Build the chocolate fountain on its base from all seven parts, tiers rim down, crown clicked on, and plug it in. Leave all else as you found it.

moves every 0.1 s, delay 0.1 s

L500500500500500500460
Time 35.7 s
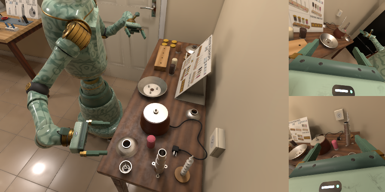C548 R461643326598518506506504400110e370635385 L485635511534523409414467460110e411662583

L500502498501501498460
L501505496503503496460
L502509492506506492467
L504515487509508487500
L505519483511510483500
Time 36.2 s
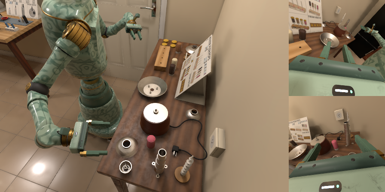C548 R461643326598518506506504400110e370635385 L486638508530526408410477464038e413662584

L506522480513512481500
L506523480514513480500
L506524480514514479500
L507525480515514479500
L507524480515513479500e522495495
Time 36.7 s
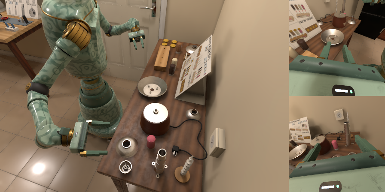C548 R461643326598518506506504400110e370635385 L489651497520538410403519486038e423658585

L507524480514513479500
L507524480514513479500
L507524481514513479500
L508523481514513480500
L508523481515513480500
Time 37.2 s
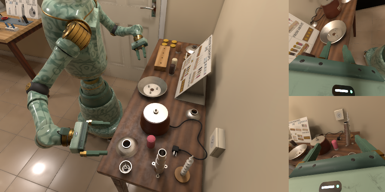C548 R461643326598518506506504400110e370635385 L493664486517554417418554519038e434655582

L508523480515513479500
L508523481514513479500
L508523481514513480500e516496483
L508522482513513481500
L508520484512511482500
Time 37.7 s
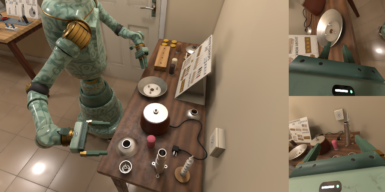C548 R461643326598518506505504400110e370635385 L497677476520567429451570552038e445652575

L506515488510509486500
L504509491507506490500
L502505495504503494500
hold
hold
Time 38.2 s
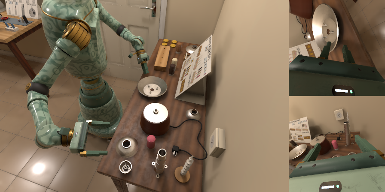C548 R461643326598518506506504400110e370635385 L499683470526572435473570566038e450650569

hold
hold
L500503497
L501507493
L502510489500501501500
L503512487
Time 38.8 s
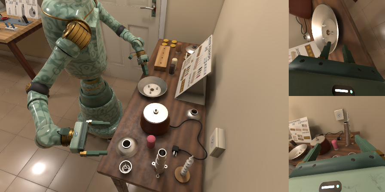C548 R461643326598518506506504400110e370635385 L500685468526572435473570566038e450651568

L503512488
L503511489
L503509492
L502506494
L501504498
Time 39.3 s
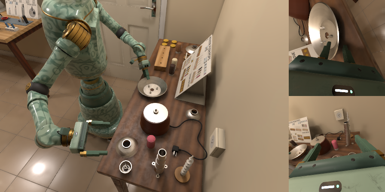C548 R461643326598518506506504400110e370635385 L501691462525572435473570566038e451652561

hold
hold
hold
L500499500500500500462
hold
hold
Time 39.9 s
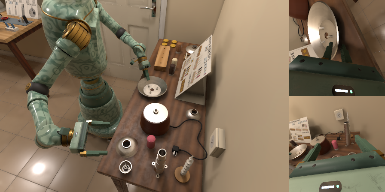C548 R461643326598518506506504400110e370635385 L502691462525572435473570566011e451652560

hold
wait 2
L499498500
L499493500
L498483501499499500500
L496472502499498499500e502497506
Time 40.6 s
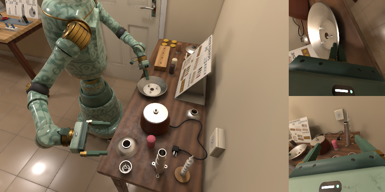C548 R461643326598518506506504400110e370635385 L501690462524572435473569567004e451651560

L491462503499497499500e503496508
L486453505499495500500e507491511
L485446507499493500500e514483514
L487442509499491499500e525469516
L495443510499491499500e534455517
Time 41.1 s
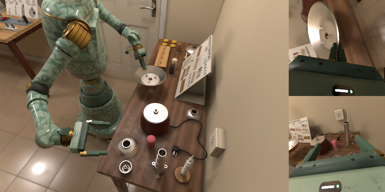C548 R461643326598518506506504400110e370635385 L496667465531572438466569564004e455646565

L508444511499491500500e536445515
L520447512499491500500e530444511
L526450511498491500500e521454506
L524460509499493499500
L518472506499495499500
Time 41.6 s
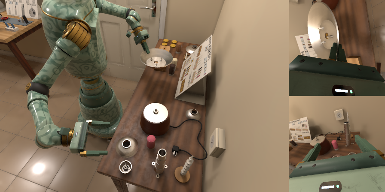C548 R461643326598518506506504400110e370635385 L503640471541572444456569557004e471621571

L511483504499497499500
hold
hold
L500499500
hold
B501499497
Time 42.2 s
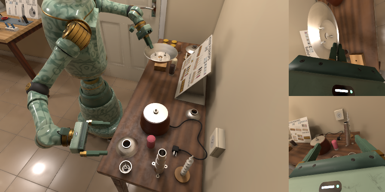C548 R461643326598518506506504400110e370635385 L508634472543572446454569556004e473615571

L499499500499500499500 B503498488
B505496475
B508494462
L500499499 B511491450
B513489440
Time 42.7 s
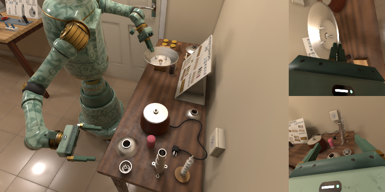C548 R450643319598518498497504400110e365635385 L508634461539572442459570559004e481615564

B515488432
B516487427
B516487424
B516487423
B516487425
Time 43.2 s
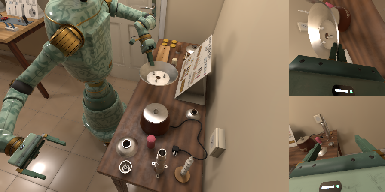C548 R413643304594518472471504404110e349635389 L506635425522572434476570568004e505615533

B516487431
B514489438
B511491447
B509493459
B507495472
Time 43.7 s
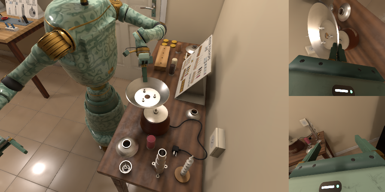C548 R377643299585518451450504414110e334635397 L496635395506572431492570571004e521615499

B504497485
hold
hold
hold
hold
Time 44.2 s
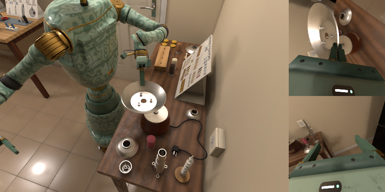C548 R371643299584518448447504416110e331635399 L494634391504572430495570572004e523615491

hold
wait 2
R500500500
R500503500e500502500 Le502500499
R500507500e500504500 L499498501e503502497
R500510501e500507500 Le504504496
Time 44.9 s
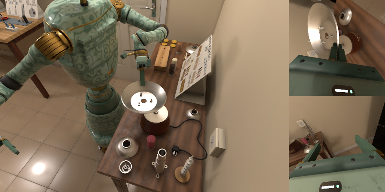C548 R372644298584518448447504416110e331635399 L494635391504572430495570572004e524615491

R500512501e501509500 Le505505495
R500515500e502512500 Le506506494
R500517500e503515499 L499497500e507507493
R500519500e503516499 Le507508492
R500520500e503517500 Le507508491
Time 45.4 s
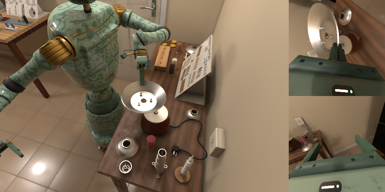C548 R372652298584518448447504416110e332641399 L494634391504572431495570572004e527618488

R500520501e504518499 Le508508491
R500520501e504518500 L499499501e508508491
R500520500e504517499 Le507508492
R500518500e504516499 Le506507492
R499516500e504514499 Le505507492
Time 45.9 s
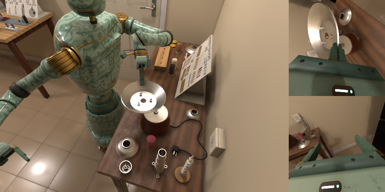C548 R372663298583518448447504416110e334650399 L494634391504572431495569572004e531622483

R499515501e504513499 L500500500e504506493
R499512501e503511500 Le504505495
R500509501e502507501
R500506501e501504500
Re501503499
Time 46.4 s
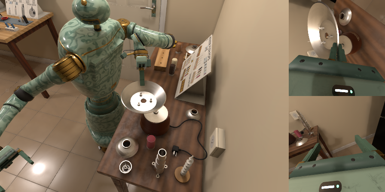C548 R372670298583518448446504416110e336656398 L494634391504572431495570572004e533624480

hold
hold
L503505502499497500500e502499504
L508513504499493500500e504496509
L514522507499488500500e505494513
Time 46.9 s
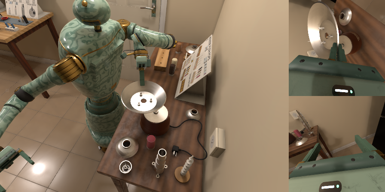C548 R372671299584518448447504416110e336657398 L494635391505572431494570571004e534624480

L517529509499484501500e505493514
L517531509499485501500e504492512
L515529508500487500500e503491509
L510522506500492500500e501493505
L504513503499496500500e500496502
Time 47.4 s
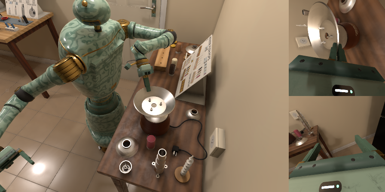C548 R372671299583518448447504416110e336657398 L502650395522572434476570568004e536620486

Le500499500
L500500501
L500499501
hold
hold
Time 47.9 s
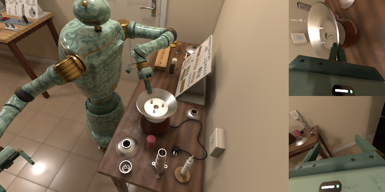C548 R372671299583518448447504416110e336657398 L504654395524572435473570567004e536620487

hold
hold
L499498500
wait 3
L501499500500500499500
L501499500501500499500
L500501500501500499500
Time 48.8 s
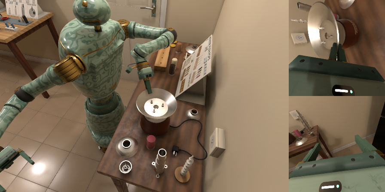C548 R372671299583518448447504416110e336657398 L504654395524572435473569567004e536619487

L500503501
L500504501
L500504500e500499501
L500505500e500497501
L500505500
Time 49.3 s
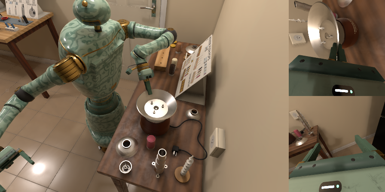C548 R372671299583518448447504416110e336657398 L504656395525573436474569568004e536619487

L500505501
L500504501
L500504501e500499501
L500504500
L500505500
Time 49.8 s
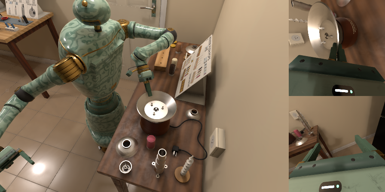C548 R372671299583518448447504416110e336657398 L504659395525573436474569568004e536619487

L499505501
L500504501
L500504500
L500505500
L500505500
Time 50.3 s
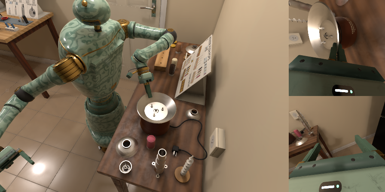C548 R372671299583518448447504416110e336657398 L504662395525573436474569568004e536621487

L500505501
L500504501
L500503500
hold
hold
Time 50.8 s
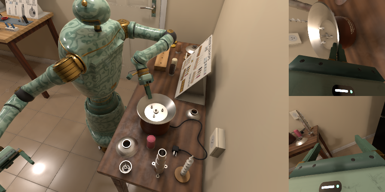C548 R372671299583518448447504416110e336657398 L504664395525572435474569567004e536622487

L500499500499500500500
hold
hold
hold
R507499499500498500460 L500500500500500500520
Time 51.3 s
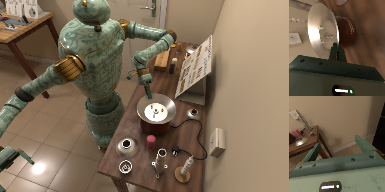C548 R372671299583518448447504416110e336657398 L504664395525572435474570567004e536622487

R518499498500495500460
R532498496500492501460
R544497495499489501489
R554497495499486501500 L499498503501500500500
R559497495499485501500 L497495506
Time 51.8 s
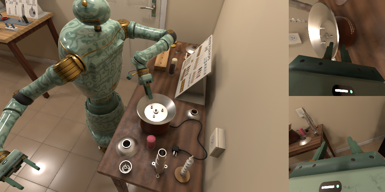C548 R387670297590518460459503409066e337657392 L504664395525572435474569567024e536622487

R561496494500484501500 L495489511501500501500
R561496494500484502500 L496483515501500502500
R561496494499485502500 L500476515501499506500
R561497495499485501500 L506472512501498511500
R561497495499484501500 L514469508501498517500
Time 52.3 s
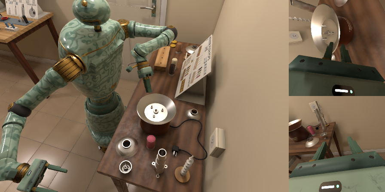C548 R420669293597520487487501401066e344656371 L503656402521575437469566568024e537618491

R560496494499484502500 L521467505501498521500
R560496494499485502500 L525465502502497525500
R558497494500485501500 L526465501502497526500
R548497494500488501500 L522470500501498522500
R537497495499491501500 L518476501501498517500
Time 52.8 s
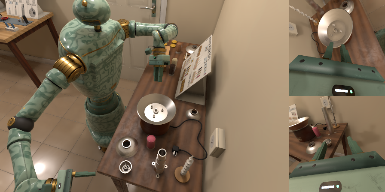C548 R453668290596522516516501401066e362650346 L515638403492580440442546568024e539617502

R532498496499492501500 L515478501501498515500
R533497496499492502500 L515477500501498516500
R537495497499493503500 L519474500501498518500
R541493500499493505500 L521471501501497520500
R544489507499497509500e533500491 L521469501501497521500
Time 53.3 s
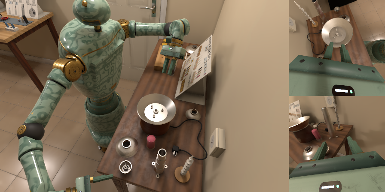C548 R472666289592526530531500405066e381645334 L525625403470575441429523566024e539616501

R544484515497502514500e517494494 L520470500501497520500
R540480523496508519500 L516476500501498515500
R536476529495512522500 L511484501500499510500
R534474532495513523500 L506492501500499505500
R533474532495513523500 L502497500500499502500
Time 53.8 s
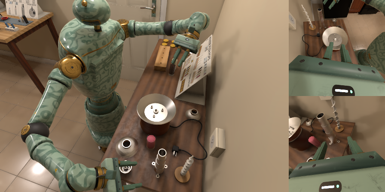C548 R493657299581555521522504403066e390639330 L534613403452565441423501564024e538611496

R531475529495513522500
R526477525496512519500
R519482519497509514500
R513487513497506509500
R506493507498503505500
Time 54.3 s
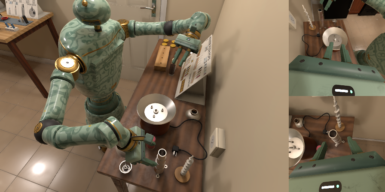C548 R507646312560580502502501400066e408631327 L534613403452564441423500563024e538611496

hold
hold
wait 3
L499499502
hold
hold
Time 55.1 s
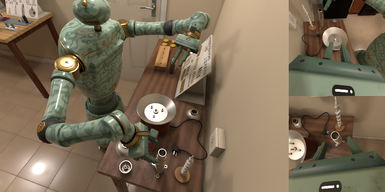C548 R508645313557582500500500400066e412629327 L534613403452564441422500563024e538611496

R500499500
hold
hold
R502503501
R506509502501500500500
R511515503501499500500
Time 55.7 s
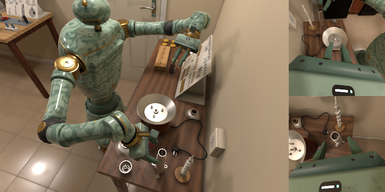C548 R509646313557582500500500400066e412629327 L534613403452564441422500563024e538611496

R514518503
R513518502
R512516501500500500500
R509513500
R506509501
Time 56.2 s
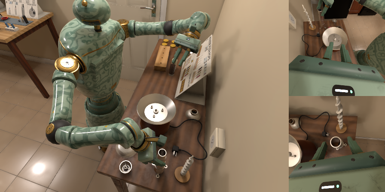C548 R516655314557582502501501400066e417633328 L534613403452564441422500563024e538611496

R503504501500500500500
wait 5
R499499500
hold
hold
R499499501500500500460
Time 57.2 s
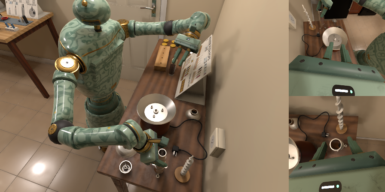C548 R517657314557582502501501400066e418634329 L534613403452564441422500563024e538611496

R499499501500500500460
R499499500500500500460
R500499500500500500490
R500499500500500500490
R500495501500500500490
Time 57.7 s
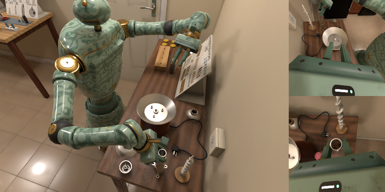C548 R517657314557582502501501400032e418634329 L534613403452564441422500563024e538611496

R499490501
R499481502
R499471505
R499462510500501500500
R499456516
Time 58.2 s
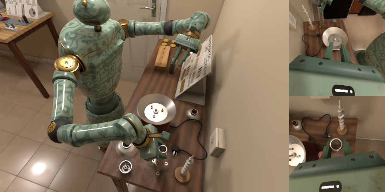C548 R517648316557582502501501400032e420631328 L534613403452564441422500563024e538611496

R499451521500502500500
R499447524500503499500
R498447527
R498450528500502500500
R498458533500502500500
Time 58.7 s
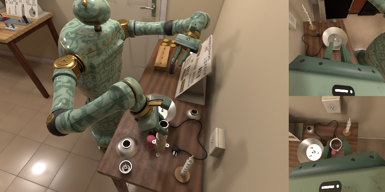C548 R516621328557582500497501400032e424618328 L534613403452564441422500563024e538611496

R498468539499503499500e513485505
R498480547
R498490553500502500500
R498496556501502500500
R498499558500502500500
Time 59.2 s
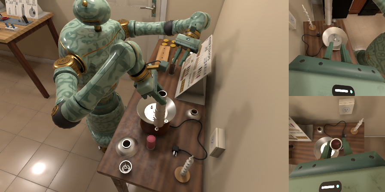C548 R516610351557582496492501400032e431610331 L534613403452564441422500563024e538611496

R498504553500502500500
R498509546500502500500
R498514534
R499517522500501500500
R499516511
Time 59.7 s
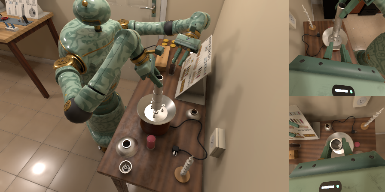C548 R515614375557582494489500401032e440609335 L534613404452564441422500563024e538611496

R499511503e497504498
R499505500e496500498
hold
hold
hold
hold
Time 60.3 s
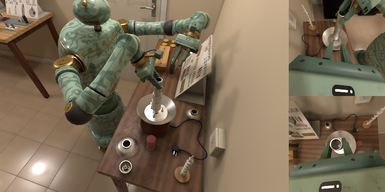C548 R515619376557582494488501401032e440611335 L534613403452564441422500563024e538611496

R500500501500501500500
R500502501
R500503501
R499504500
R499505500
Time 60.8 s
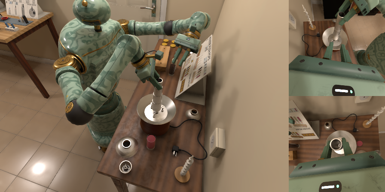C548 R515620376557582493487501401032e441611335 L534613403452564441422500563024e538611496

R499505501
R499505501
R499505500
R499504500
R499504501
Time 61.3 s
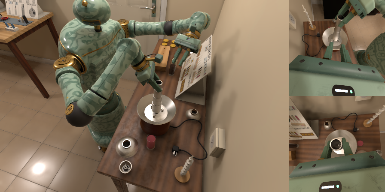C548 R515623376557582493487501401032e440613335 L534613403452564441422500563024e538611496

R500505501
R500505500
R499505500
R499504500
hold
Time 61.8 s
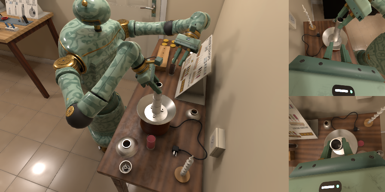C548 R515626376557582493487501401032e440615334 L534613403452564441422500563024e538611496

R499503501500500501500 L500500500
R500499500
hold
R499499501500500500500
hold
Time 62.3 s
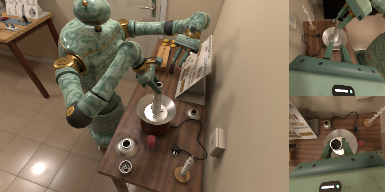C548 R515626376556582494487501401032e440615334 L534613403452564441422500563024e538611496

hold
L499499501
R499500500500500500521
hold
hold
hold
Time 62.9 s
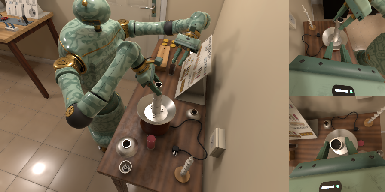C548 R515626376557582493487501401053e440615334 L534613404452564441422500563024e538611496

R498497501
R496493501
R491488502
R486481502
R480473503500502500500
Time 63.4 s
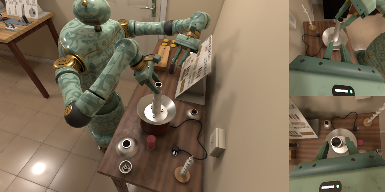C548 R512622377557582493487501401053e439614334 L534613404452564441422500563024e538611496

R474465505500504500500
R472463503500506500500
R477468496500508501500
R488480485500510501500e485479499
R504496472500511500500e485492496
